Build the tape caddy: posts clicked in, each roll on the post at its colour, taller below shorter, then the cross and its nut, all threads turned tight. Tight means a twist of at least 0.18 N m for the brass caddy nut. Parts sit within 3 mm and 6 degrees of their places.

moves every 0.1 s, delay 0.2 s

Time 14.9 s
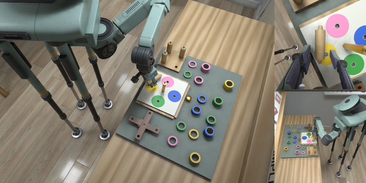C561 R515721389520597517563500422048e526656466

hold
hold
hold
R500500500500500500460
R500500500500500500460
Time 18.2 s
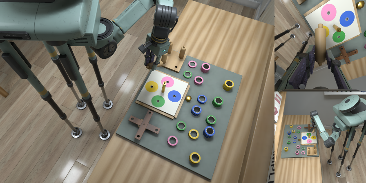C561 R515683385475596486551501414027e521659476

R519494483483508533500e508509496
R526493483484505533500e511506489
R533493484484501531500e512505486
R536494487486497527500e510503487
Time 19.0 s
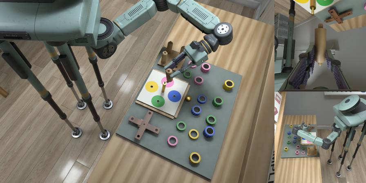C561 R538679374419538455549500413027e529665469

R518500499497494506500e502500497
R508500500499497503500e501500499
hold
hold
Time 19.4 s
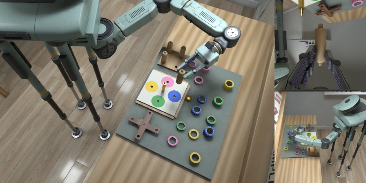C561 R547679373420526446556500417027e530665467

hold
R500510500
R500522500
R500535500e504515503
R500542500e504517503
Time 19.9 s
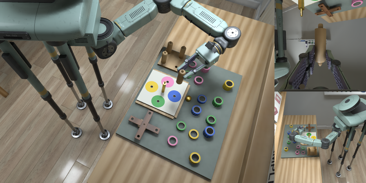C561 R547684373420526446556500417027e530668468

R500546499e505521502
R500546499e505522501
R500539500e504519501
R500527500e503512500
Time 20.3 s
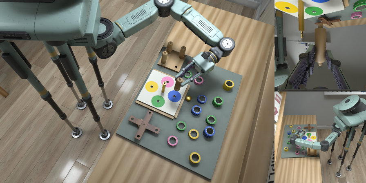C561 R547700373420526446556500417027e532677469

R500515500e501505500
R500505500
hold
hold
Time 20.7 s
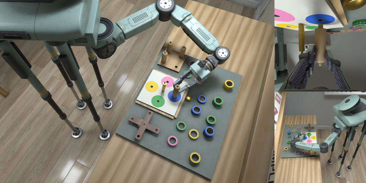C561 R547710373420526446556500417027e533680469

hold
hold
R500501501
R500503501
R500507501
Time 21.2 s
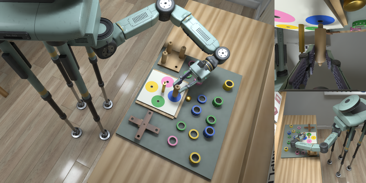C561 R547710373420526446556500417027e533680469

R500509500
R500506500
hold
hold
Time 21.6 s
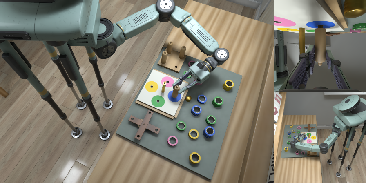C561 R547713373420526446556500417027e533682469

R500502500
R500503500
R500503500
hold
hold
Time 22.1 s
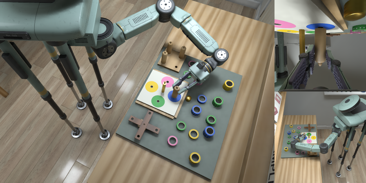C561 R547713373420526446556500417027e533682469

hold
R500500500500500500520
hold
hold
hold
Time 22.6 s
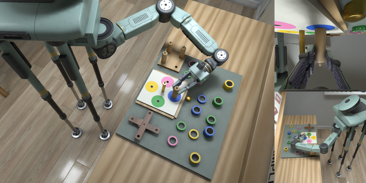C561 R547714373420526446556500417029e533682469

hold
hold
R500500500501501496500
R499501499504502490500
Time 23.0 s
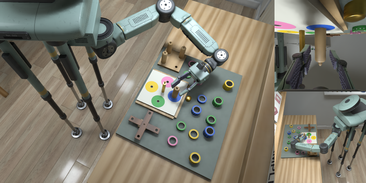C561 R547714373420526446556500417047e533682469

R498501499507503486500e497473495
R498501499508503484500
R499501499508503484500
R498501499508503484500
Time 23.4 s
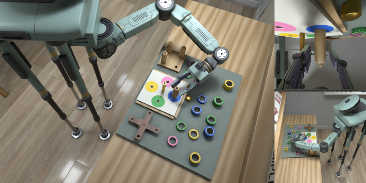C561 R546714373423541451553498415047e532673468

R498502499508503484500e495481497
R498502499508503484500e496488499
R500501499508503484500e497493500
R499501499508503484500e497493500
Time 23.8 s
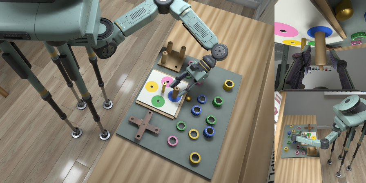C561 R546715372434564461548496412047e530665467

R499501499508503484500e497492499
R499501499508503484500e498492498
R499501499507503484500e498493498
R499501499507503484500e499494497
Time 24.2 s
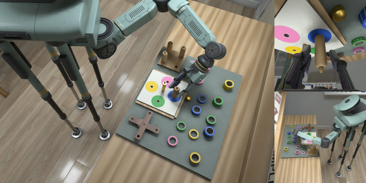C561 R545715372452583473542496410047e529662466

R499501500508503484500e500495496
R499501500508503484500e500495496
R499501499508503484500e501496494
R499500499508503484500e502497492
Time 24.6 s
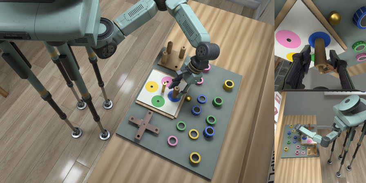C561 R545716372472595485537496407047e529659465

R499500499508503485500e503497492
R499501499508503484500e504498491
R500500499506503487500e503498492
hold
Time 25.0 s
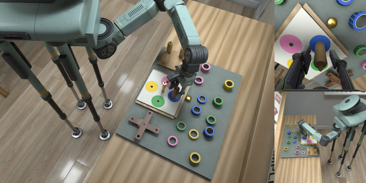C561 R545716371491600496533499406047e530658462

hold
hold
R500500500500500500460
R499500500500500500460
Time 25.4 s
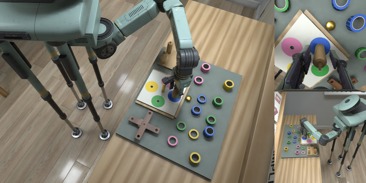C561 R545716371500600500531500405047e530658461

R499500500500500500460
R500500500500500500460
hold
hold
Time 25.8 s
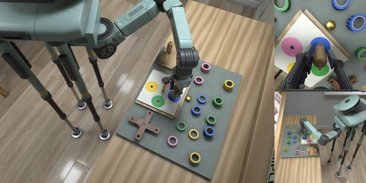C561 R545716371500600500531500405028e530658461

hold
hold
hold
hold
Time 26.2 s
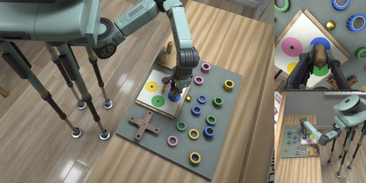C561 R545716371500600500531500405026e530658461

R500502500e503506500
R500503500e505511501
R500508500e507515500
R500512500e507516500
R500513500e505512500
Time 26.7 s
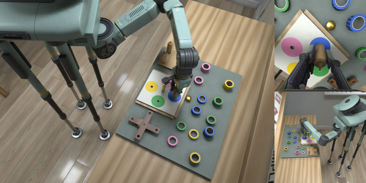C561 R545716371501600500531499405026e532661461

hold
hold
hold
R500504500
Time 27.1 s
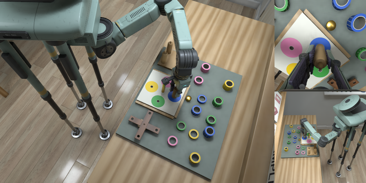C561 R545717371501600499531499405026e533663461

R500499500
R500498500
hold
hold
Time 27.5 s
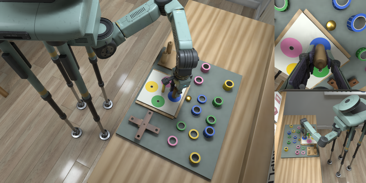C561 R545717371500600499531499405026e532663461

hold
hold
R500496500
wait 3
R501498500501500500520
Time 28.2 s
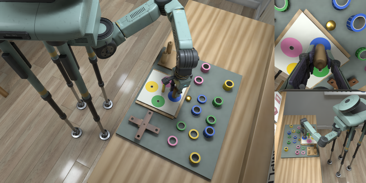C561 R545716371500600499531499405026e532663461

hold
hold
hold
hold
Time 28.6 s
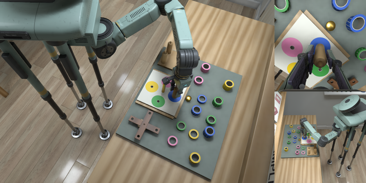C561 R545716371501600500531500405038e532662460

hold
R499499500
R499489500
R500476500
R501461500
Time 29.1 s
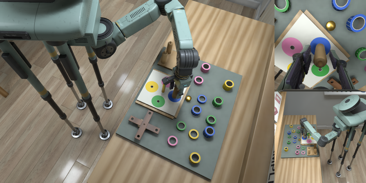C561 R545715371500600500531500405046e532662460

R500454501
R499457505
R497468511
R496483524
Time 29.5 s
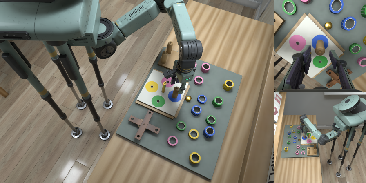C561 R545697372501600500531500405046e529655459

R493494536
R492502546
R491504549
R491504551500500501500
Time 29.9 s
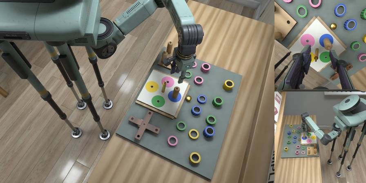C561 R542693383501600500531500405046e523656471

R490504551
R491504550e463507539
R491504550e455500537
R491505548e455501533
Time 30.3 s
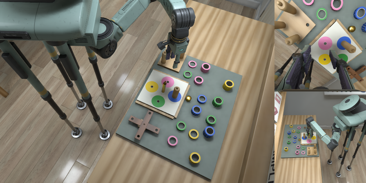C561 R538695407500600499531499405046e511662489

R492507541e458500526
R495513527e471501517
R498516512
R500512504
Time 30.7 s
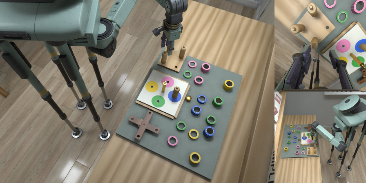C561 R535697423500600499531499405046e493663500

hold
hold
hold
R500500499
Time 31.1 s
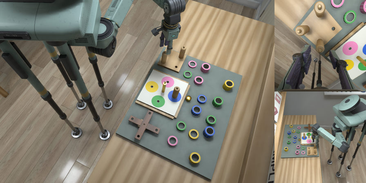C561 R535701425500600500531500405046e493664502

hold
R500501499
R500502500
R500502500
hold
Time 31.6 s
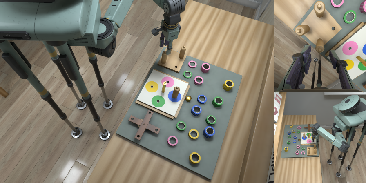C561 R535701425500600500531500405046e493664501

hold
R500509500
R501520501
R501530501
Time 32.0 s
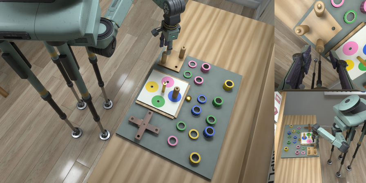C561 R535702425500600500531500405046e493665502

R500534500
R499529500
R500518500
R500509500
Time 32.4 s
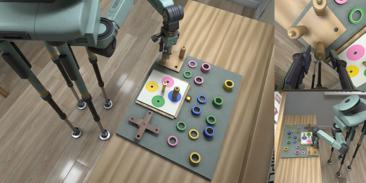C561 R535715425500600500531500405046e494672504

hold
hold
hold
R500500500
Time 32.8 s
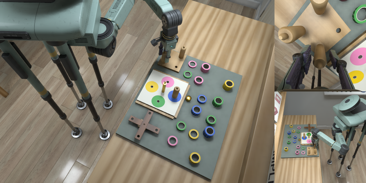C561 R535718425500600500531500405046e494673504

R500500500500500500460
R500500500500500500460
R500500500500500500460
R500500500500500500460
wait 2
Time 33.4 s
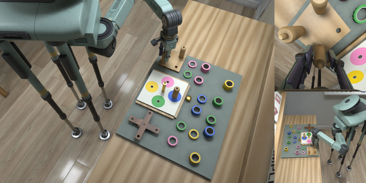C561 R535718425500600500531500405030e494673504

hold
hold
R500499500
R500492500
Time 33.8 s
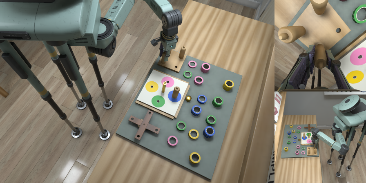C561 R535718425500600500531500405026e494673504

R500484498e499488497
R498478490
R496476479
R494474467
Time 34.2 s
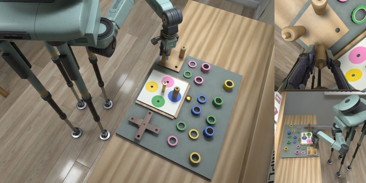C561 R534712423500600500531500405026e494669502

R493473458
R491472452
R491472452
R491471452e531482462
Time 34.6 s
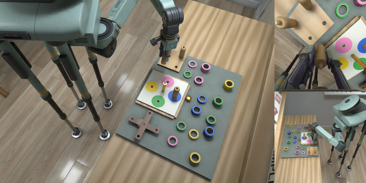C561 R532701407500600501531500405026e504657491

R492472452e532487459
R492474452e534493456
R492479454e529492456
R493494460e527502462
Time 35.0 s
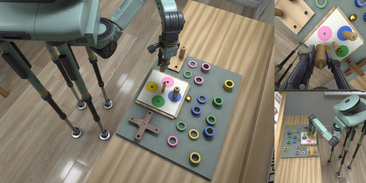C561 R528690389500600500531500405026e518650473

R494511466e524509468
R495530471
R496543474
R496546478e522527482
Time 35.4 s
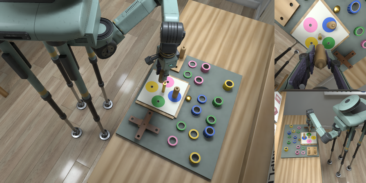C561 R526690373500600500531500405026e528652459

R497543483e522531484
R498532490
R499519497
R500508500
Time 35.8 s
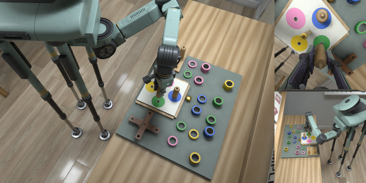C561 R524708364500600500531500405026e535662453

hold
R500500501
hold
hold
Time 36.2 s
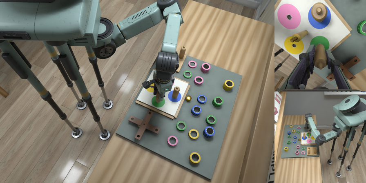C561 R524712364500600500531500405026e535663453

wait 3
R501500501
hold
R500500500
hold
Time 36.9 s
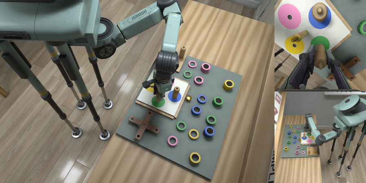C561 R524712364500600500531500405026e535663453

R500501499
R501503500
R501506500
R500508500
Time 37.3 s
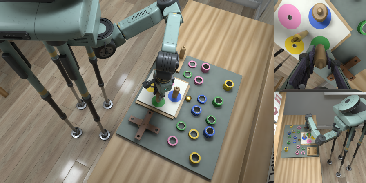C561 R524712364500600500531500405026e535663453

R500506500
R500503499
hold
R500500500
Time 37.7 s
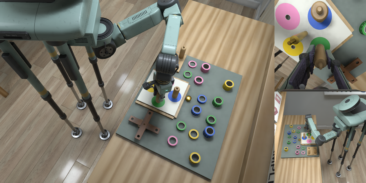C561 R524715364500600500531500405026e536664453

hold
R500501500
R500505500
R500509500
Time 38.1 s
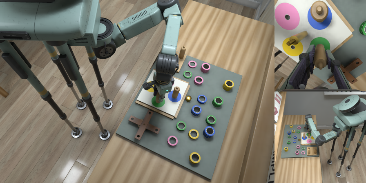C561 R524715364500600500531500405026e536664453

R500511500
R500511500
hold
hold
